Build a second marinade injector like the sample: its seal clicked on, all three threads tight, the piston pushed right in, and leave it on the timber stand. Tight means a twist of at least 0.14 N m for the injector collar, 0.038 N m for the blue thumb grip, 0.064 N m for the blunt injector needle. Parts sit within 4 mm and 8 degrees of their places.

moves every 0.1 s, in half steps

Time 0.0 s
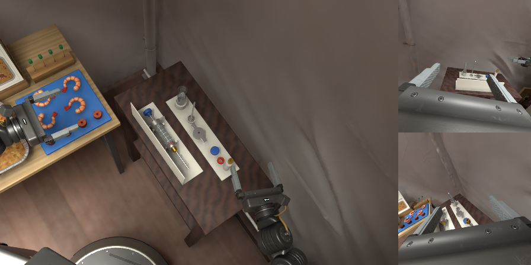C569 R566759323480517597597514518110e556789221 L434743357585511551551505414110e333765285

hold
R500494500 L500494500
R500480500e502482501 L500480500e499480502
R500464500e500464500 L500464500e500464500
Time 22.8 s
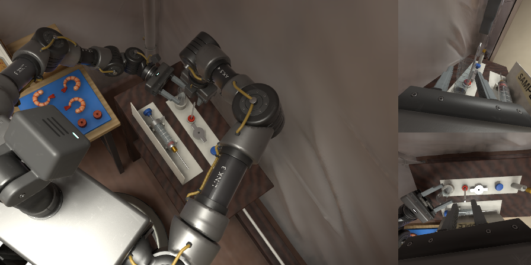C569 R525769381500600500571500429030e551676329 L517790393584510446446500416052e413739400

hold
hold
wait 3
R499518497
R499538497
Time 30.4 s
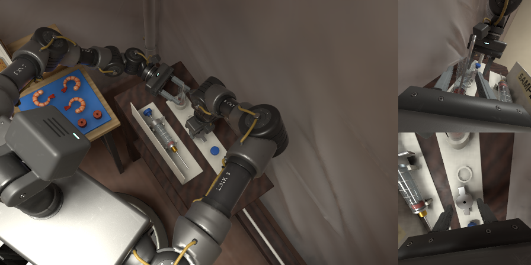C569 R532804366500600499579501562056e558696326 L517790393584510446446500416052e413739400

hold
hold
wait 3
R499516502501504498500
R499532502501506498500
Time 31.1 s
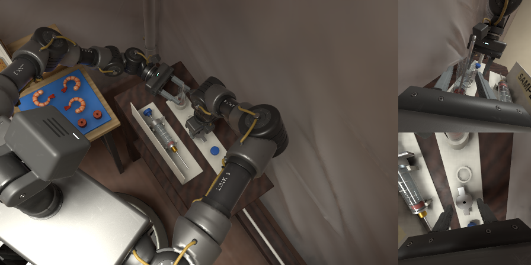C569 R532805366500600500579500561056e558696326 L517790393584510446446500416052e413739400

R498532499
R500522500500500500460
R500510500502500501460
R498504499502500501460
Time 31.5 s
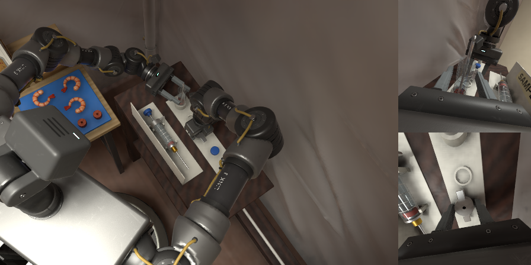C569 R531810366500600500580500560041e557700327 L517790393584510446446500416052e413739400

R498500499500500500460
R500494500
R500466500
R498434503500498500500
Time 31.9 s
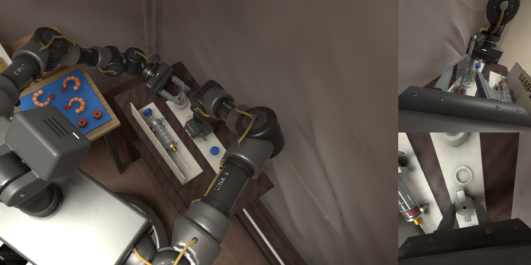C569 R531807366500600500580500560041e558699326 L517790393584510446446500416052e413739400

R492412514500486500500
R486406527500474500500
R481396540500464500500
R476392544498458499500
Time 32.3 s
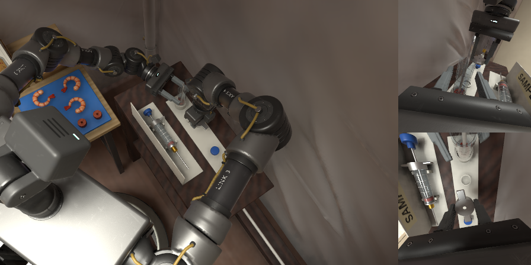C569 R529788371500600501569500572041e556684327 L517790393584510446446500416052e413739400

R476392544498458499500
R477406542500462500500
R474426547500470500500
R468448553500480500500
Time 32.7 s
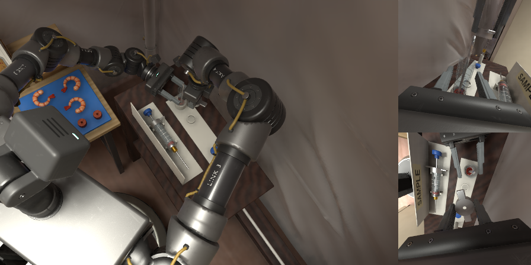C569 R524768381500600500547500588041e546670330 L517790393584510446446500416052e413739400

R461472558500488500500
R458492559
R465508547
R478518533
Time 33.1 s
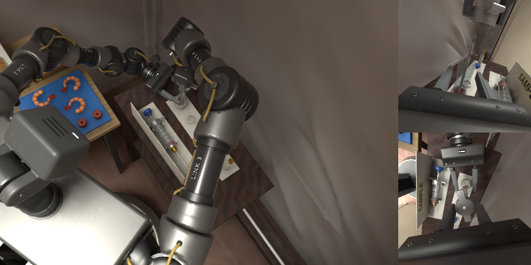C569 R516765393500600500542500591041e532671336 L517790393584510446446500416052e413739400

R491524515
R498524503
R500516500e505518503
hold
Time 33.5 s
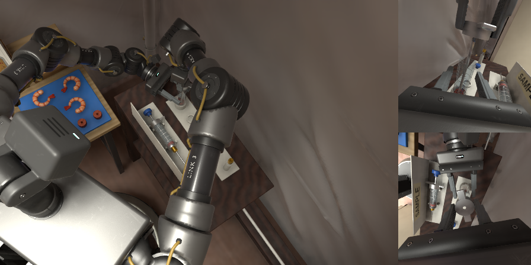C569 R515770395500600500542500591041e530676338 L517790393584510446446500416052e413739400

hold
hold
hold
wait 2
R499508497500486500500
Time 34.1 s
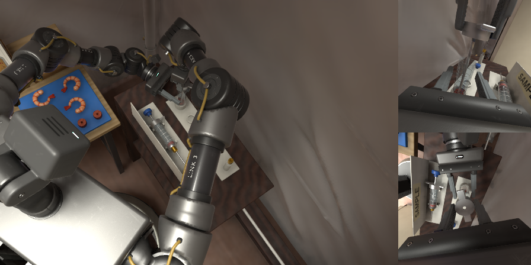C569 R515770395500600500542500591041e530676338 L517790393584510446446500416052e413739400

R499514497500470500500e502510501
R499516497499456502500e502512501
R501514498500450500500e502510501
R500520500500452500500e501518503
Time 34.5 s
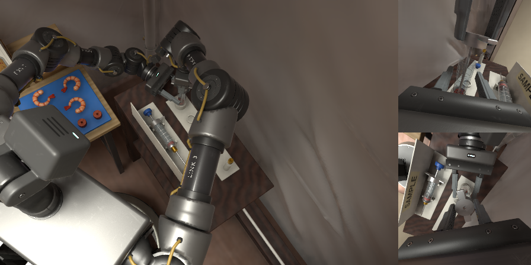C569 R515773394500600500515500599041e530678338 L517790393584510446446500416052e413739400

R500528500500460500500e498520503
R500532500500464500500e498520503
R500530500500464500500
R500526500500456500500
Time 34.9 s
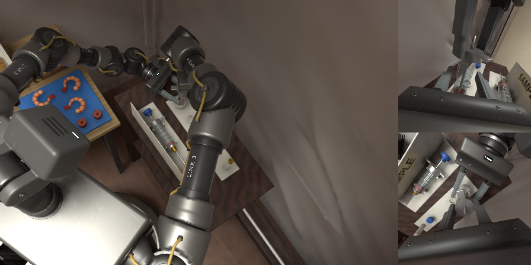C569 R515779394500600500486500599041e529683339 L517790393584510446446500416052e413739400

R499520497500450500500
R501512498500452500500
R500508500500462500500
R500506500500480500500
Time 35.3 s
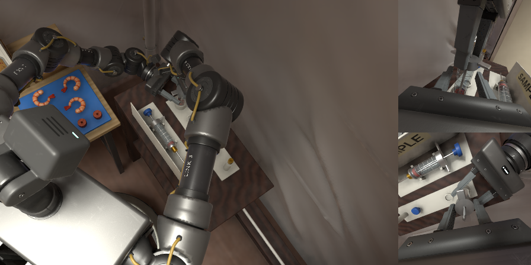C569 R515782394500600500454500589041e528683339 L517790393584510446446500416052e413739400

hold
R501504498500500500500
hold
hold
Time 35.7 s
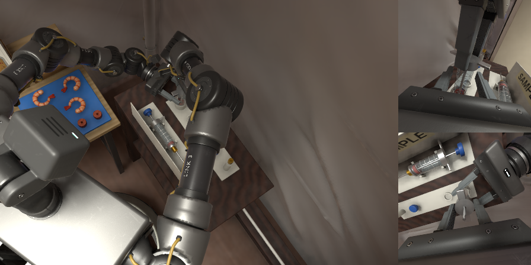C569 R515782394500600500451500587041e528682339 L517790393584510446446500416052e413739400

L500500500500500500460
R500504500500504500500 L500500500500502500460
R500504500500524500500 L502500501500502500460
R500504500500552500500 L502500501500500500460
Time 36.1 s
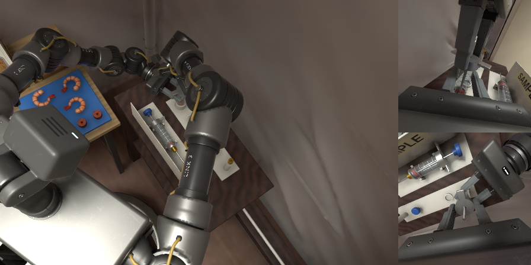C569 R514782394500600500461500592041e528683339 L517790393583510446445500416032e414739400

R500504500500582500500
R500504500500602500500
R500504500500612500500
R500504500500616500500
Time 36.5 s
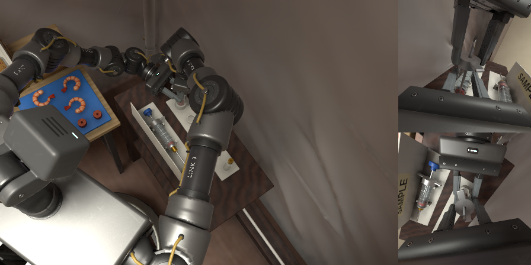C569 R514782394500600500532500595041e530687339 L517790393583510446446500416032e413739400

R500504500500616500500
R500504500500614500500
R500504500500614500500
R500504500500616500500e502520497
